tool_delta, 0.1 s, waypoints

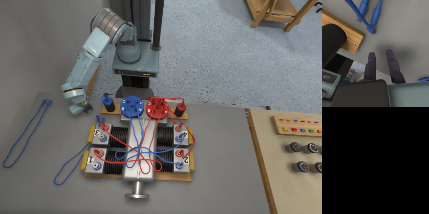R -320 806 393, 8 100 4, -74 8 -66, 21. Base. Camera 883, 9 88 46, 99 -10 0

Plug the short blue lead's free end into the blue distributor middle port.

R516492517500499497500 B500501500
